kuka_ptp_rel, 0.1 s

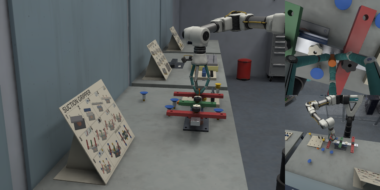R joints 90 54 -98 105 -92 82 -25, 471 -201 138, -1 0 -100, -23 -97 0, 11, tips 0 -12 197, 9 6 198, -10 6 198. Torso joints 446. Base. Camera 455 1519 603, 17 -95 -27, -98 -18 0

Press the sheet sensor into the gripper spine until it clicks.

PTP_REL {A1 0.07, A2 0.07, A3 0.03, A4 0.17, A5 0.02, A6 0.06, A7 0.09}
GRIP(0.0)
